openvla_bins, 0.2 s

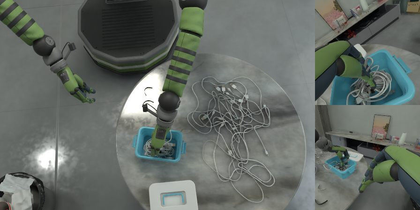R -257 -41 1179, 53 41 75, 17 81 -56, 11, tips 17 23 147, 15 64 144, 6 34 82. L -10 173 1257, -9 42 90, 17 -89 43, 12, tips 16 -20 147, 15 -63 144, 6 -33 80. Camera 1777, -3 -36 -93

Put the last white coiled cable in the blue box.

128 128 128 128 128 128 23 128 128 128 128 128 128 128 128 128 128 124 117 128 128 128 29 128 128 128 128 128 128 128 128 128
